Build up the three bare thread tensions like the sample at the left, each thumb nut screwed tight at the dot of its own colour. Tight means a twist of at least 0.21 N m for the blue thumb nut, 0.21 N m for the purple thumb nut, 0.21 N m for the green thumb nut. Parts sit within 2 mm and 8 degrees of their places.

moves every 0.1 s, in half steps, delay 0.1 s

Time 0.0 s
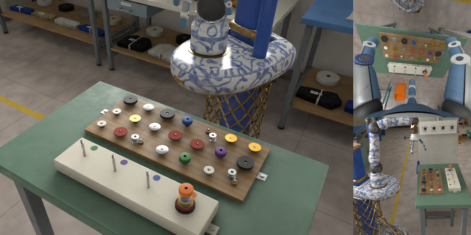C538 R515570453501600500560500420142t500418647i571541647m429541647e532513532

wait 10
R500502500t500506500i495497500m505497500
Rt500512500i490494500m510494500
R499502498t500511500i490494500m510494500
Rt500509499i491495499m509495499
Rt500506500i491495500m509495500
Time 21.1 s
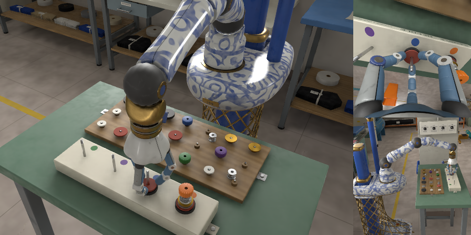C538 R489636373500600500568500426034t500475647i522513646m479512646e524558444

Ri501500500
hold
hold
R500486500t500499500i500501500m499501500
R500468500
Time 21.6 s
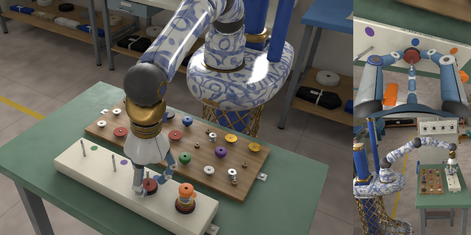C538 R489636373500600500568500426041t500472647i525514647m476514646e524558444

R500446504
R502430510
R507438534
R511458561
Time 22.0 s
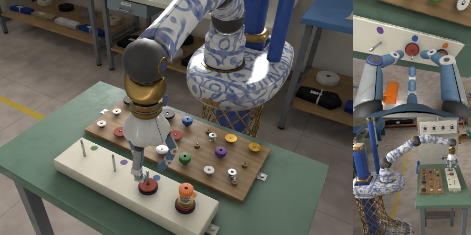C538 R490624374500600500568500426042t500471647i525515647m475515646e524554447

R515484584e534416557
R520508594e535424561
R519526595e526438559
R518538589e517454550
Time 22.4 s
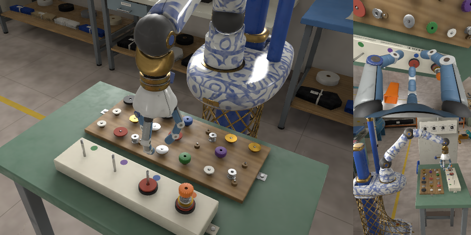C538 R493623393500600499568500426042t500471647i525515647m475515646e530536459

R514546571e510472531
R511550550e504488514
R507540528e501500502
R502526510
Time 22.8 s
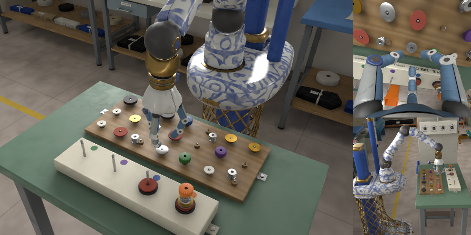C538 R496633407500600500568500426042t500471647i525515647m475515646e533529466

R499514503
hold
hold
hold
hold
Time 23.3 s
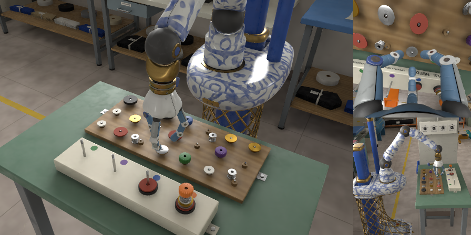C538 R496635407500600500568500426042t500471647i525515647m475515646e532530466

R500508500
R500518500
R500522500
R500522500
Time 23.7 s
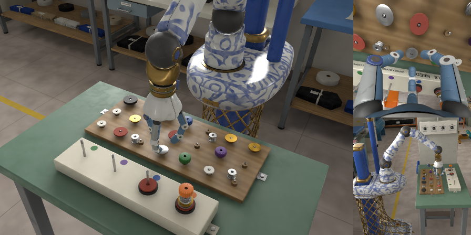C538 R496638407500600500568500426042t500471647i525515647m475515646e532531465

R500520500
R500516500t500503500i498498500m502499500
R500510500t500502499i497498499m503498499
R500506500t500507498i491494497m509495497
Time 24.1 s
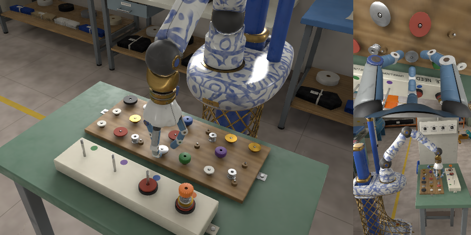C538 R496642407500600500568500426040t500472646i524514646m475514646e531532463

Rt500501500i499499500m501500500
Rt500505499i494497498m506497498
Rt500499502i501501502m498501502
Rt500502501i498499501m501499501
Rt500503501m501499502
Rt500505500i497498501m503498501
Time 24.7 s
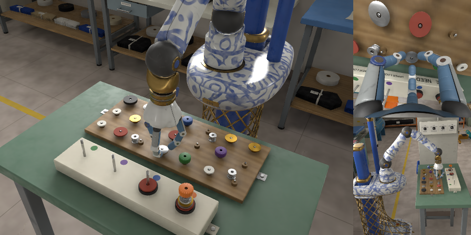C538 R496642407500600500568500426029t500477647i518511646m480512646e531533463

Rt500505500i496498500m504498500
Rt500505500i496497500m505497500
Rt500505500i495497500m505497500
Rt500505500i498499500m504497500
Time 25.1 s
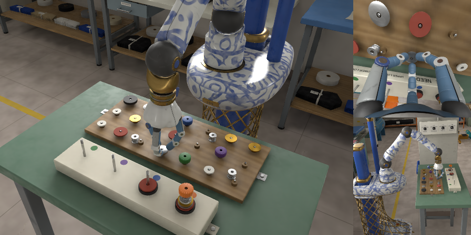C538 R496642407500600500568500426019t500483647i515509647m485509647e531533463

Rt500501499i498499499m502499499
Rt500507496i491495495m509495495
Rt500512494i485491491m515491491
hold
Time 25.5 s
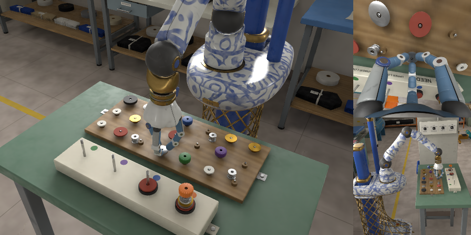C538 R496642407500600500568500426018t500484647i515509647m485509647e531533463

Rt500511495
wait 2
R500486500
R501466497
R499438489
R495418476
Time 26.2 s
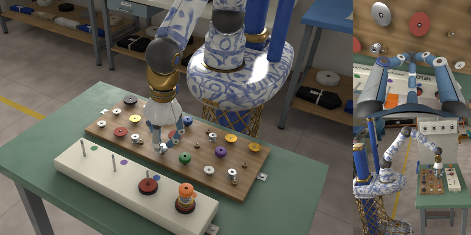C538 R496639407500600500568500426018t500484647i515509647m485509647e532531464

R489422450t500512494i484491491
R484438424t500514493i482490489m517490489
R480460406t500515492i480489488m519489488
R481480398t500516492i480488487m520488487
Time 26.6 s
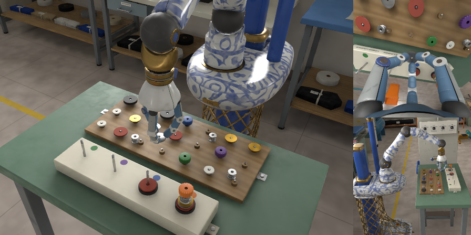C538 R494623397500600500568500426018t500484647i515509647m485509647e531533463

R482496407
R484508419
R490514445
R495516471
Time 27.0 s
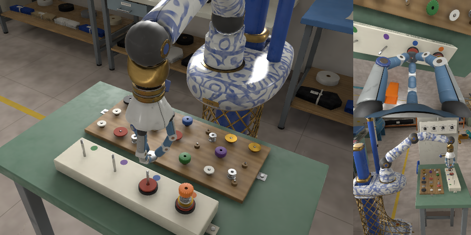C538 R490620377500600501568501426018t500484647i515509647m485509647e525549449

R498510487
hold
hold
hold
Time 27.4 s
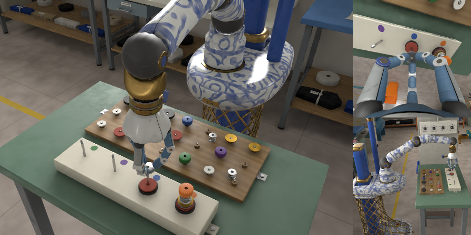C538 R490623373500600500568500426018t500484647i515509647m485509647e523555446

hold
R498504501
R498508501
R498510501
R500512500
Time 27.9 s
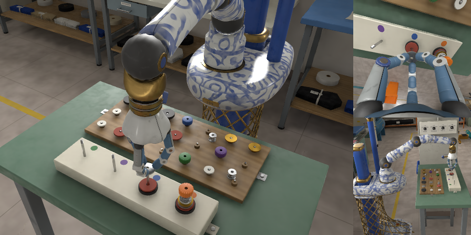C538 R490624373500600500568500426018t500484647i515509647m485509647e523555446

R500516500
R501522502
R500530500
R500534500e507508492
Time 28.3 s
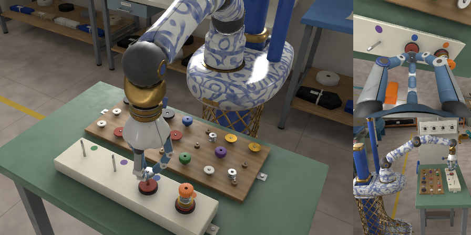C538 R490627373500600500568500426018t500484647i515509647m485509647e523555446

R500532500
R500526500
R500514500
R500506500
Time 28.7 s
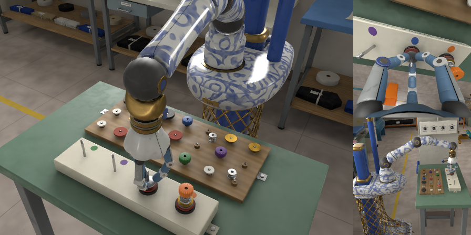C538 R489634373500600500568500426018t500484647i515508647m486509647e524557444

R500504500t500510494i486492491m514492491
Rt500499498i498499497m502498497
Rt500492500i506503499m494503499
Rt500491501i507505500m492504500
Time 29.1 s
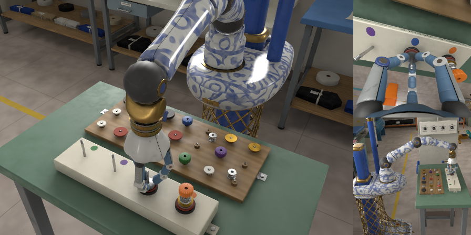C538 R490635373500600500568500426018t500483646i515508647m485509646e524557444

Rt500493501i507505501
Ri503502501m496502501
Rm499501500
hold
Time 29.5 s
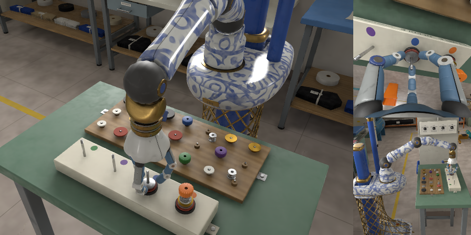C538 R489635373500600500568500426035t500475647i522513647m478513646e524557444

hold
R500484500t500496500i503502500m497502500
R501466502
R504446505
R515432508
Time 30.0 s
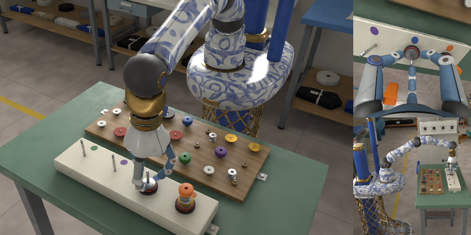C538 R490630373500600500568500426041t500471647i524514647m476514646e524556445

R542444524
R569464538
R584484547
R590500550
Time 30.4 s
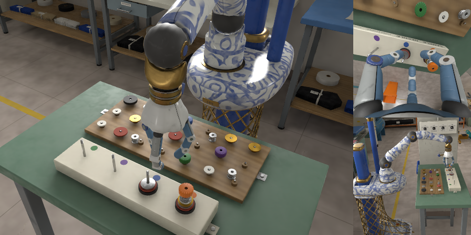C538 R501620379500600500568500426042t500471647i525515647m475515646e531544451

R593508551
R593510551
R591512552
R590514550
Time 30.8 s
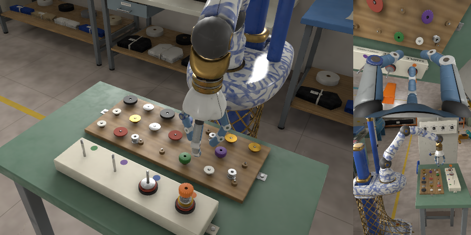C538 R521622391500600500568500426042t500471647i525515647m475515646e542532462

R592516549e541472540
R592518549e539476539
R589520548499500498500e531480536
R587524547
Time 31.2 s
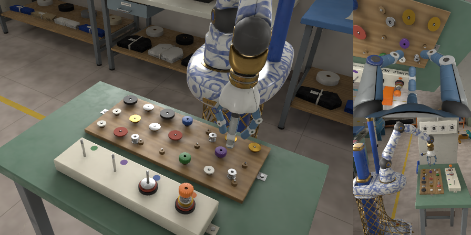C538 R541626402500600500568500426042t500471647i525515647m475515646e550525471

R575528542
R560532533502500499500
R539530521
R519524511
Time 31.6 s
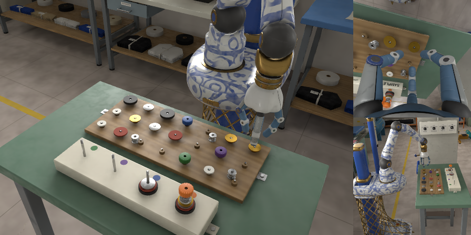C538 R556633411500600500567500426042t500471647i525515647m475515646e555523477

R506512504
hold
hold
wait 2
R500508500
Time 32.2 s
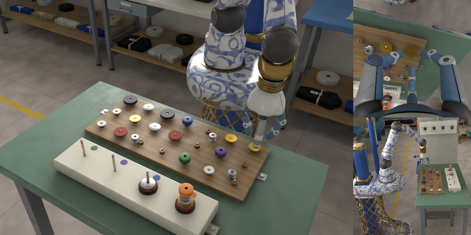C538 R557635412500600500567500426042t500471647i525515647m475515646e556523476

R500518500
R499524498
R498524501
R498518501
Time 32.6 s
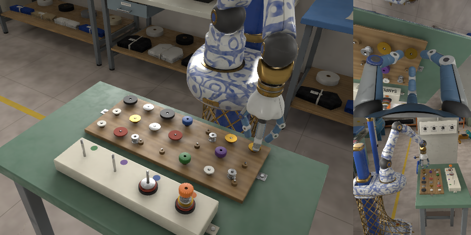C538 R557638411500600500568500426042t500471647i525515647m475515646e557524474

R500514500t500503500i498498500m502499500
R500510500t500503499i496497498m503498499
R500506500t500508498i489494496m510494497
Rt500501500i498499500m501499500
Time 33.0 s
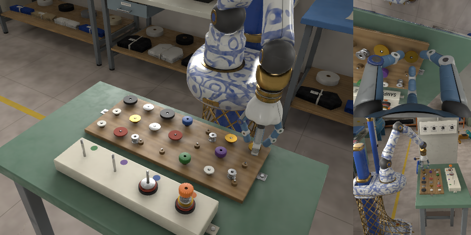C538 R557642411500600500567500426038t500473646i523513647m477514646e557525472

Rt500505499i494497498m506497498
R500500500t500500501i502501502m499501502
Rt500503501i498499501m501499501
Rt500502501m501499502
Rt500504500i497498500m503498500
